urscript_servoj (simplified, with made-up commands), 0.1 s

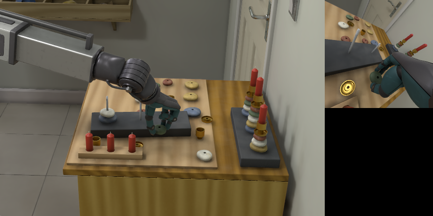R joints 21 80 188 35 -64 -69, 742 -162 880, 0 0 -100, 80 60 0, 32, tips 15 20 122, 24 67 123, 6 68 123, -8 28 66, -16 30 58. Torso joints 692. Base. Camera 572 -1483 1667, 12 87 -48, 99 -12 3
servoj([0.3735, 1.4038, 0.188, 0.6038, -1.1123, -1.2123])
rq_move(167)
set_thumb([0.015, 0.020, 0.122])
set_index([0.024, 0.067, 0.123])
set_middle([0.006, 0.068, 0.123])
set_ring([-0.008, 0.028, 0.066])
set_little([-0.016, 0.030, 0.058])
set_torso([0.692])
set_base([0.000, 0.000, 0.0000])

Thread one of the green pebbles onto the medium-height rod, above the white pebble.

servoj([0.3529, 1.4320, 0.145, 0.6003, -1.1433, -1.2016])
rq_move(209)
set_thumb([0.016, 0.038, 0.118])
set_index([0.023, 0.057, 0.121])
set_middle([0.006, 0.059, 0.120])
set_ring([-0.008, 0.028, 0.063])
set_little([-0.016, 0.031, 0.058])
set_base([0.000, 0.000, -0.0001])
